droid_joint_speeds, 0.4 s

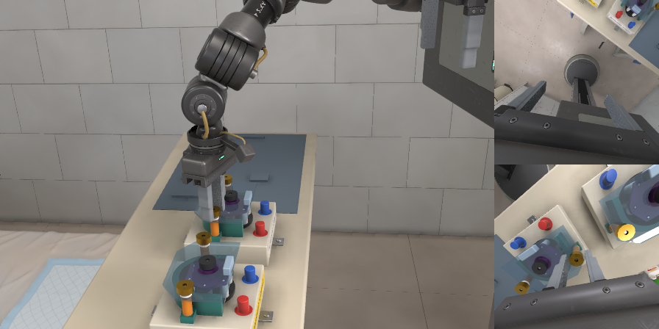R joints 102 -13 -132 60 -55 31 -155, 603 2 108, 0 0 -100, 60 80 0, 31. L joints 144 27 -83 144 -59 51 -135, 255 142 403, 0 0 -100, 0 -100 0, 110. Torso joints 828. Base. Camera 684 932 623, -14 -90 -42, -98 18 -4

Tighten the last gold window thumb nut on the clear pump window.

[0.00, 0.00, 0.00, 0.00, 0.00, 0.00, -0.01, 1.00, 0.00, 0.00, 0.00, 0.00, 0.00, 0.00, 0.00, 0.00, 0.000, 0.000, 0.000, 0.000]
